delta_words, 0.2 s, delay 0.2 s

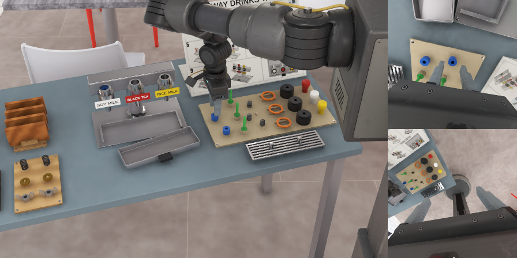R 474 683 1296, 0 100 0, 100 0 0, 110. L 37 1077 1290, 0 100 0, -25 0 97, 38. Base. Camera 1131, -2 67 74, 100 3 0

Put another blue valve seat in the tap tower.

R right 1 L down 7 tipaway 0 B500500500
